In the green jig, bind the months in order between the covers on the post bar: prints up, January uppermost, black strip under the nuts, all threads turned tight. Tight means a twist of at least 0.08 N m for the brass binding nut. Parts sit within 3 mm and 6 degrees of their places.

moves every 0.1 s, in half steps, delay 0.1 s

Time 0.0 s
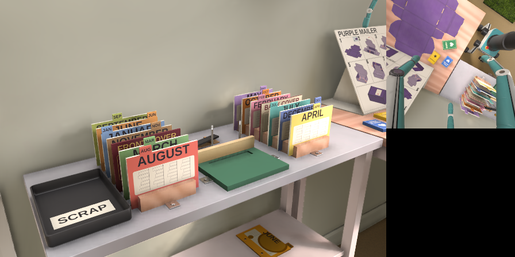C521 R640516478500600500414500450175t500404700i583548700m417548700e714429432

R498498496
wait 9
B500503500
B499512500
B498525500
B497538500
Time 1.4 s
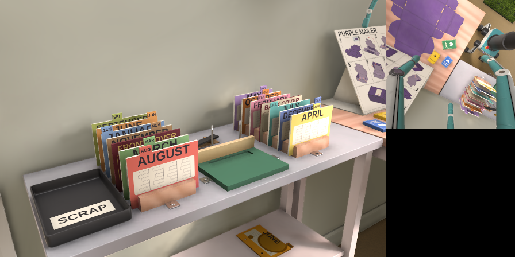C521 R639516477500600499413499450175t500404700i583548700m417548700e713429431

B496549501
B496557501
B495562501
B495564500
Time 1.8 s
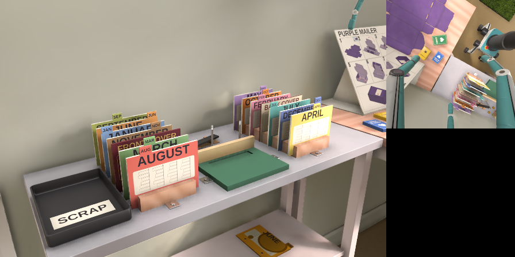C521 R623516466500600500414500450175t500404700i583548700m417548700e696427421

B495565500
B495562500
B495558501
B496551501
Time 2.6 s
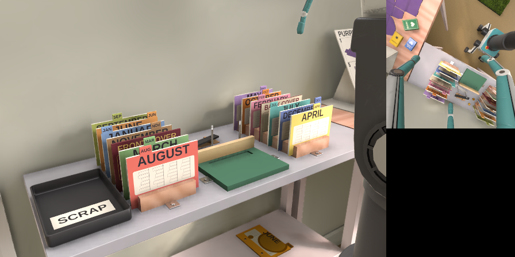C521 R583516439500600500414500449175t500404700i583548700m417548700e659430394

hold
hold
hold
hold
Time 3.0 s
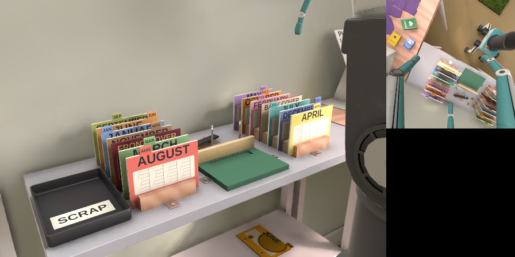C521 R583516439500600500414499449175t500404700i583548700m417548700e658430392

hold
hold
hold
hold
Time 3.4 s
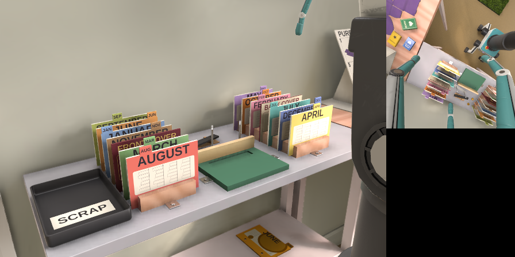C521 R582516438500600500414500449175t500404700i583548700m417548700e657429393

hold
hold
R498498496
R498500496e502500499
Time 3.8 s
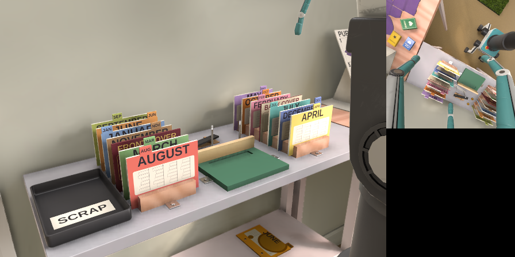C521 R582516438500600500414500449175t500404700i583548700m417548700e657429393

Re503490501
Re501480502
Re500472504
Re498468505
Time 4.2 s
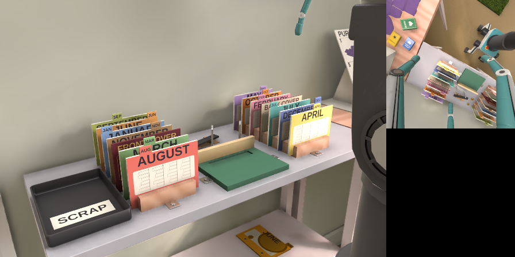C521 R582516438500600500414500449175t500404700i583548700m417548700e657427393

Re496462506
Re496462506
R498498496e496462506
R498496496e496468506
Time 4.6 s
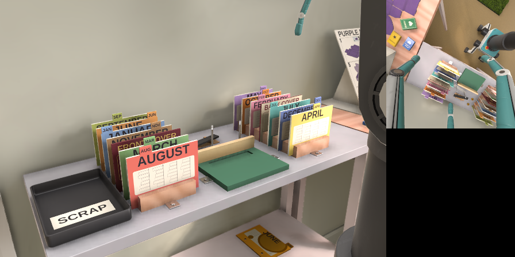C521 R582516438500600500414500449175t500404700i583548700m417548700e655419395

Re498474505
hold
hold
hold
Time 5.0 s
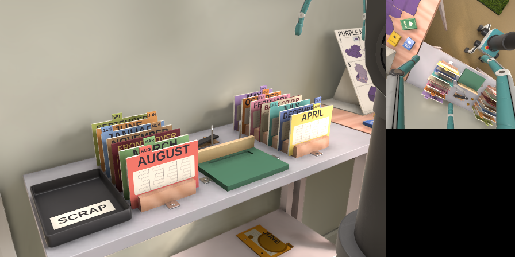C521 R582516438500600500414500449175t500404700i583548700m417548700e654413396

hold
R492506497497502508500t500502500i498499500m502499500
R484522498494506516500t500508500i493496500m507496500
R476540500490510526500t500512500i490494500m510494500
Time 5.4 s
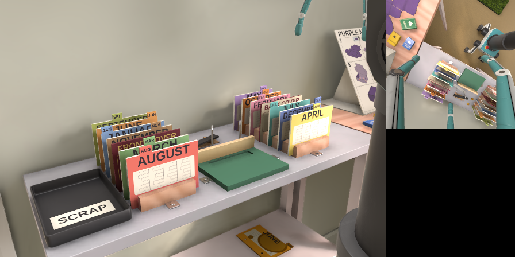C521 R582516438499600499414499450175t500404700i583548700m417548700e654413396

R469554503487514534500t500511500i490495500m510495500
R468560506488516541500t500511500i491495500m509495500
R469560509489520544500t500511500i491495500m509495500
R473556514494522544500t500511500i491494500m509494500
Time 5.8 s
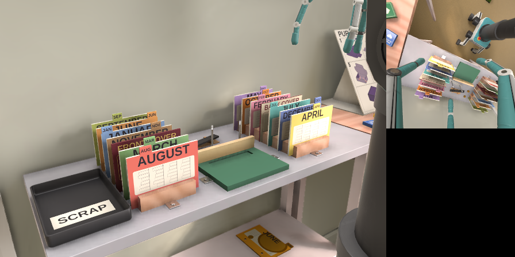C521 R576525438481598493412480456149t500419700i570541700m430541700e657420395

R478552519497526543500t500511500i491494500m509494500
R479546522501528541500t500511500i491494500m509494500
R480540524505530540500t500511500i490495500m510495500
R482534523508532538500t500511500i490495500m510495500
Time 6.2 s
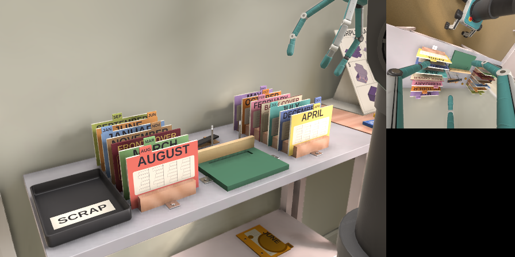C521 R570534442457590494415457469120t500435700i558533700m442533700e661429391

R482528523509534535500t500511500i490495500m510495500
R477518521511538534500t500511500i490494500m510494500
R471510518510538533500t500512500i490494500m510494500
R462498513509540531500t500512500i490494500m510494500e519542463
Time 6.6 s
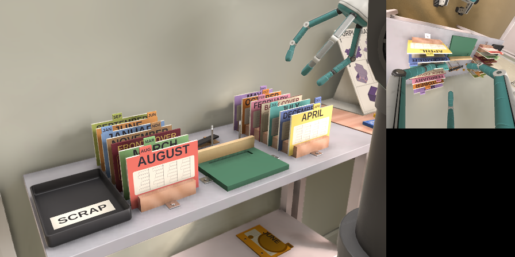C521 R566538447439579508421441482091t500449700i545526700m455526700e664435386

R452488506508542527500t500512500i490494500m510494500e516544467
R439476501505544526500t500512500i490494500m510494500
R430468494500544524500t500513500i489494500m511494500
R428462491496540521500t500513500i489494500m511494500
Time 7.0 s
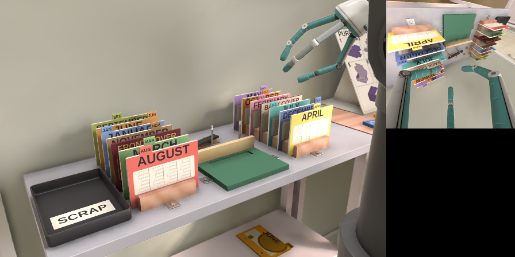C521 R558537451431567527430429498060t500465700i532519700m468519700e666441382

R429458488491538519500t500513500i489494500m511494500
R433460488488536516500t500511500i489493500m511493500e490516511
R437464487483536512500t500506500i491494500m509494500e491526509
R440472483480534509500t500503500i495497500m505497500e487544506
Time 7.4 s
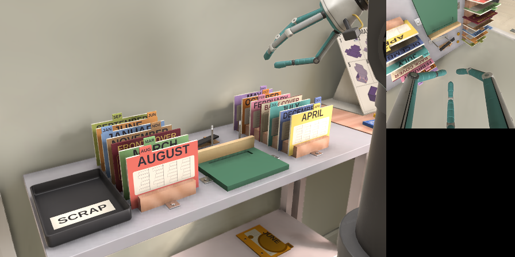C521 R547530451431560540440421516028t500482700i518511700m482511700e665442383

R442482482475534503500t500504498i496498498m504498498
R444490483471534500500t500501500i499500500m501500500
R447500484466534493500
R451512484462532489500
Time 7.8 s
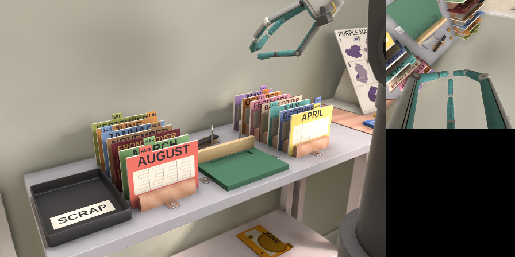C521 R537526449437563546449423537014t500487699i512507699m488507699e662451385

R456522485462528484500
R459530488462524480500
R463532490463520475500
R464534494463518471500
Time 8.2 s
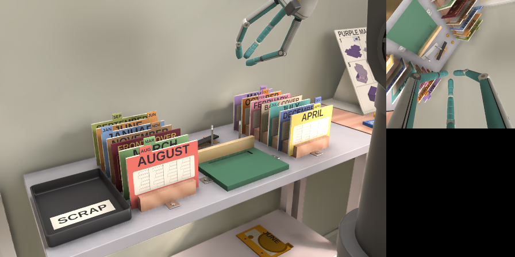C521 R531531447450577540452437561017t500486700i513508700m487508700e653465390

R465530496463516466500
R468526497465514465500
R469516499466510463500
R471510500468510462500e388516559
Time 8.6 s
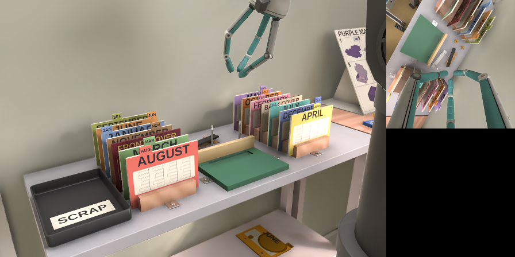C521 R526538446468591526450460577017t500486700i513508700m487508700e636476399

R473498499469508461500e389498561
R475492498470508463500e394490556
R477486497475506468500
R483486497480504476500
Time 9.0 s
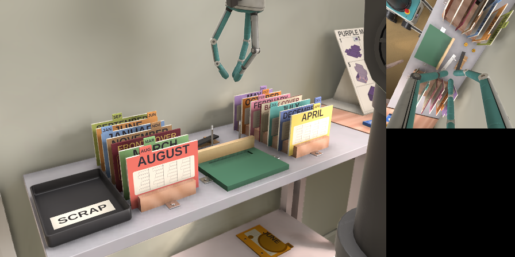C521 R523539445489599509449486585017t500486700i513508700m487508700e617477409

R489488496489502485500
hold
hold
hold
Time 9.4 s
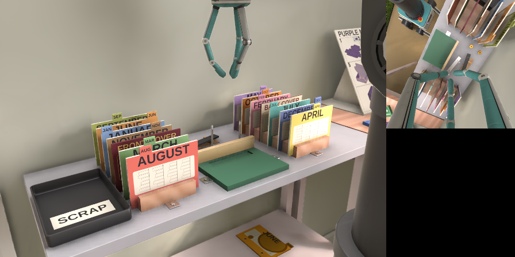C521 R521538444500600500449500586017t500486700i513508700m487508700e607477414

R499498498
hold
R496506500500502500500
R491520500500504500500
R484540503500506500500
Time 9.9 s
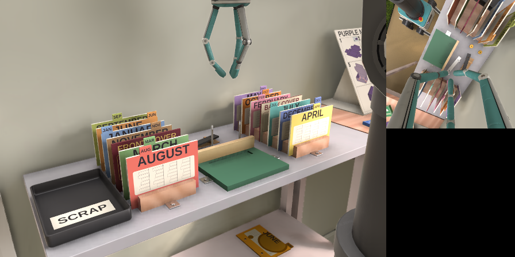C521 R521538445500600500450500586017t500486700i513508700m487508700e607477414

R478558505500508500500
R473570508500512500500
R471580509502512499500
R469584509502512499500
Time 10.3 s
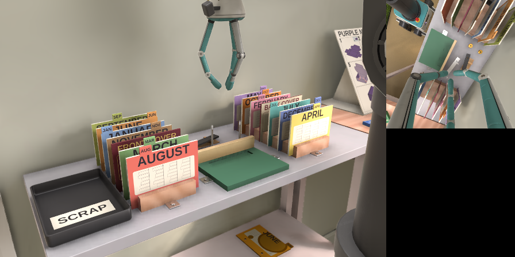C521 R518547446500600499453501589017t500486700i513508700m487508700e603480412

R469582509502512499500
R473570508501512502500
R478558505501510502500
R486538502
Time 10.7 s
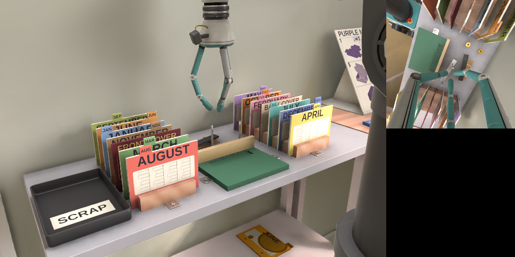C521 R513561448501600499460501592017t500486700i513508700m487508700e597486410

hold
hold
hold
R498498496
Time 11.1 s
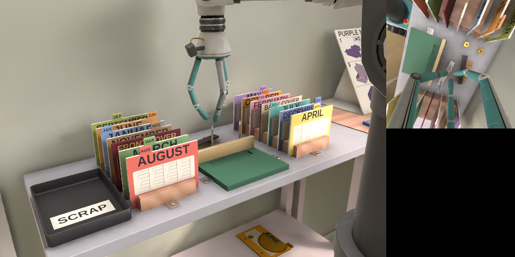C521 R512566449500600499462500593017t500486700i513508700m487508700e594488409

hold
hold
R498496495
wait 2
R498496496
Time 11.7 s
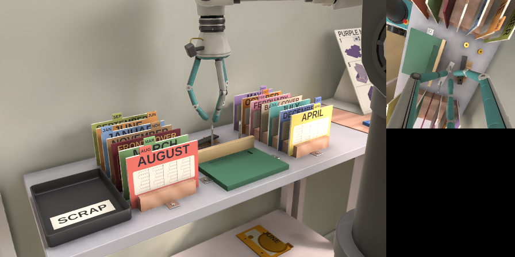C521 R511566448500600500462500593017t500486700i513508700m487508700e594488409

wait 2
R500508500502502499500
R500520500
R500532500
R500534500
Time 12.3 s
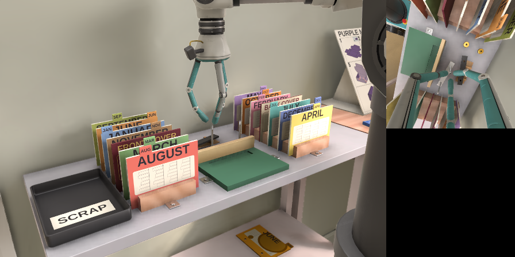C521 R511568448500600500463500593017t500486700i513508700m487508700e594488409

R502536499
R501534497t500504500i497498500m503498500
R500530496t500506500i495497500m505497500
R498524496500500500500t500506500i495497500m505497500e495502498
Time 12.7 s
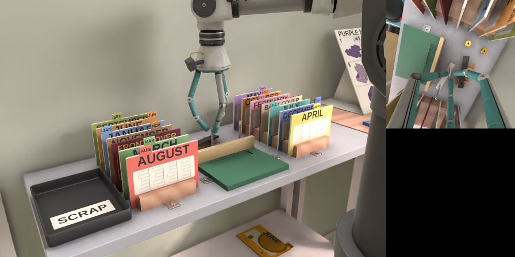C521 R512574449500600500463500593013t500488700i511507700m489507700e593490407

R498516496t500506500i495497500m505497500
R499506498t500506500i495497500m505497500
Rt500501500i499499500m505497500
Rt500504498i494496497m505497498
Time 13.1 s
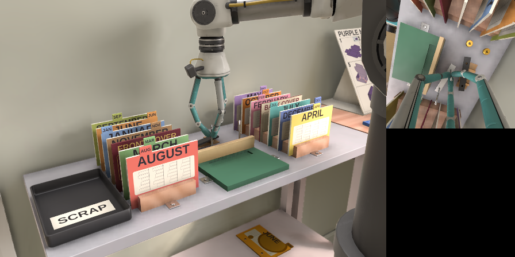C521 R511577449500600500463500593002t500494701i507505701m494504700e592491407

Rt500506497i492495496m507496496
Rt500506498i493496497m505498497
R499494498t500505498
R499486498
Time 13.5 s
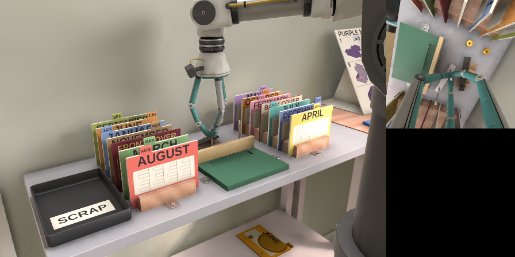C521 R511577449500600500463500593001t500494700i507504700m494503700e592491407

R499472498
R499460498
R501446497
R500434496
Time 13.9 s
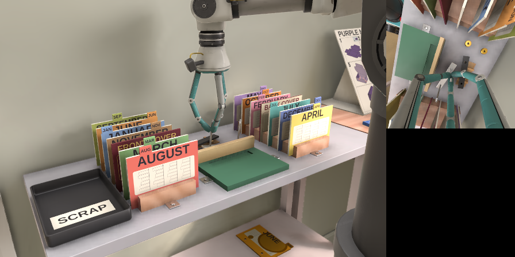C521 R511573449500600500463500593001t500494699i507504700m494504700e593490408

R501424493
R501420488500498500500
R504428474500494500500
R510444454499490498500i493496497m507496497
